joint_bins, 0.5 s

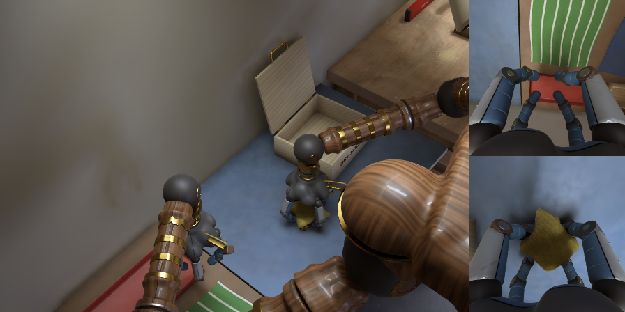R joints 54 48 -112 103 43 -83 -11, 528 -137 18, 0 0 -100, 32 95 0, 62, tips 0 -41 178, 39 0 178, 0 40 178, -39 0 178. L joints 66 62 -101 118 60 -95 18, 553 267 200, 0 0 -100, -81 59 0, 48, tips 0 34 179, 34 0 179, 0 -34 179, -33 0 179. Torso joints 553. Base. Camera -127 717 1471, 50 -45 -74, -72 -69 -7

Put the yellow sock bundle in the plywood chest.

130 135 137 146 136 113 132 57 128 130 128 127 128 128 128 126 128 130 128 128 128 128 128 128 128 128 128 63 128 128 128 128 128 128 128 128 128 128 128 128 128 128 128 128
